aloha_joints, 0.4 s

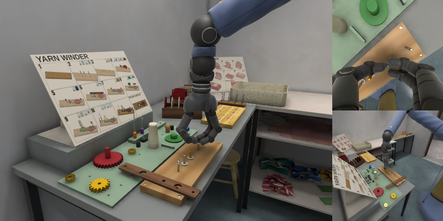R joints -3 119 -21 117 -55 15 -103, 490 -689 50, 1 0 -100, -77 -64 0, 5, tips 0 -17 159, 15 10 160, -15 11 161. Torso joints 568. Base. Camera 320 -13 373, 38 -88 -29, -92 -39 0
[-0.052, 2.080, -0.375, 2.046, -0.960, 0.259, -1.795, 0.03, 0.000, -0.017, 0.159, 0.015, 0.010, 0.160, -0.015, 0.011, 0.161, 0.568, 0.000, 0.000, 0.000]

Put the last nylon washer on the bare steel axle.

[-0.067, 2.066, -0.373, 2.042, -0.956, 0.243, -1.788, 0.00, 0.000, -0.014, 0.157, 0.015, 0.008, 0.159, -0.015, 0.009, 0.160, 0.568, 0.000, 0.000, 0.000]
